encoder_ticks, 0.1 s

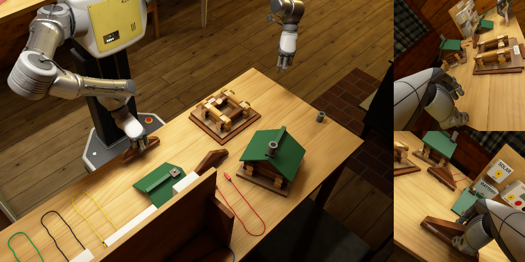R joints 97 56 -119 133 -148 62 -61, 477 -188 58, 0 1 -100, 100 4 0, 9, tips 16 37 134, 26 62 135, 4 62 135, -11 47 60. L joints 66 94 -80 102 123 -40 -42, 583 482 141, 0 0 -100, -67 75 0, 37, tips 14 -24 134, 26 -77 136, 7 -77 135, -11 -44 71. Torso joints 729. Base. Camera 1281 -606 1194, -48 42 -77, 66 75 0
3156,2686,698,3564,367,2758,1350,9,16,37,134,26,62,135,4,62,135,-11,47,60,2797,3115,1141,3204,3450,1592,1568,37,14,-24,134,26,-77,136,7,-77,135,-11,-44,71,729,0,0,2048

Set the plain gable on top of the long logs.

3202,2683,716,3566,433,2757,1334,0,20,71,118,22,45,128,6,44,126,-11,47,60,2796,3114,1142,3202,3452,1592,1566,37,14,-24,134,26,-77,136,7,-78,135,-11,-44,71,729,0,0,2048
